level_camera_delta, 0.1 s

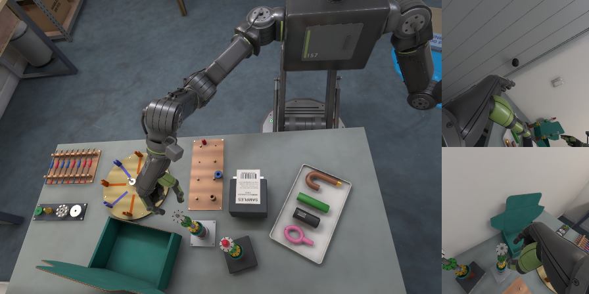R -224 591 158, 24 89 -38, -85 1 -53, 22, tips 15 21 125, 15 73 126, 7 44 74, -10 40 66, -21 39 59. L 577 591 352, -92 -8 -37, -36 -12 92, 96, tips 15 12 123, 21 -106 124, 4 -106 125, -13 -107 122, -28 -104 102. Base. Camera 878, -15 88 45, 99 17 0

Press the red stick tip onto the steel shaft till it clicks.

R491504536501506500495t500504499i500496499m500499500r500500500l500500500 L500500500 B500500500
